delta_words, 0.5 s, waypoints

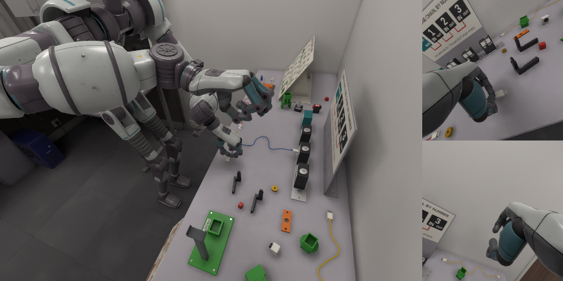R 77 299 392, 50 81 -30, 71 -58 -40, 7, tips 24 39 133, 26 78 135, 9 54 93. L 19 693 642, 2 100 -1, -96 2 29, 0, tips 24 -47 134, 28 -65 136, 9 -54 87. Base. Camera 1483, -7 67 74, 99 11 0

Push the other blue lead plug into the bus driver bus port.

R right 0t500500500i500500500m500500500 L right 32 up 93 away 33 ccw 11 tipleft 1t500496498i500503498m500500500 B500500500
